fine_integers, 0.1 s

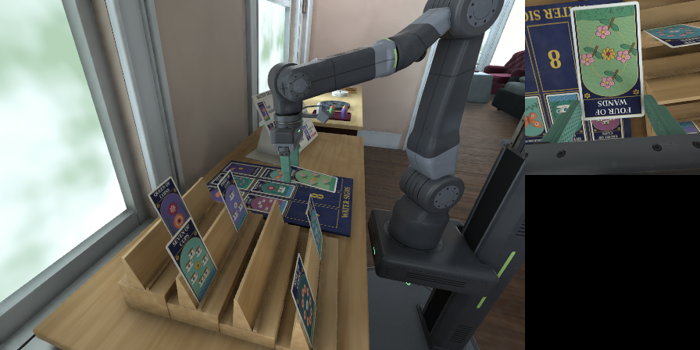R 446 126 156, -11 1 -99, 9 100 0, 80. Base. Camera 375 724 467, 21 -85 -48, -97 -24 0
44609,12576,15605,-1293,-30315,-109,7955,0,0,0

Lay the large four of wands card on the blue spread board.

44372,12210,14672,-1153,-30123,-124,7674,-11,-10,1
